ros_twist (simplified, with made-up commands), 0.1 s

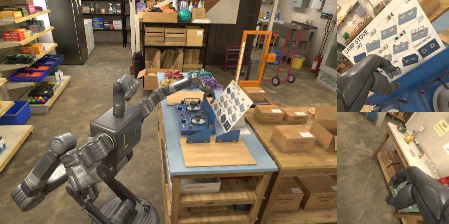R 202 -463 243, 0 0 -100, 94 -34 0, 26, tips 15 26 125, 24 67 125, 6 68 125, -10 40 66, -21 39 60. L 369 679 165, 8 5 -100, -86 -49 -10, 15, tips 15 -32 125, 24 -61 125, 6 -62 125, -10 -40 66, -22 -40 59. Base. Camera 705 -914 962, -34 80 -49, 91 41 3

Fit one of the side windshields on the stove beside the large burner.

right_twist: {linear: {x: 0.000, y: 0.000, z: 0.000}, angular: {x: 0.00, y: 0.00, z: 0.00}}
right_gripper: {position: 0.026}
right_thumb: {thumb_x: 0.000, thumb_y: 0.000, thumb_z: 0.000}
right_index: {index_x: 0.000, index_y: 0.000, index_z: 0.000}
right_middle: {middle_x: 0.000, middle_y: 0.000, middle_z: 0.000}
right_ring: {ring_x: 0.000, ring_y: 0.000, ring_z: 0.000}
right_little: {little_x: 0.000, little_y: 0.000, little_z: 0.000}
left_twist: {linear: {x: 0.089, y: -0.095, z: 0.062}, angular: {x: -0.10, y: -0.09, z: 0.56}}
left_gripper: {position: 0.020}
left_thumb: {thumb_x: 0.000, thumb_y: 0.000, thumb_z: 0.000}
left_index: {index_x: 0.000, index_y: 0.000, index_z: 0.000}
left_middle: {middle_x: 0.000, middle_y: 0.000, middle_z: 0.000}
left_ring: {ring_x: 0.000, ring_y: 0.000, ring_z: 0.000}
left_little: {little_x: 0.000, little_y: 0.000, little_z: 0.000}
cmd_vel: {linear: {x: 0.000, y: 0.000}, angular: {z: 0.00}}
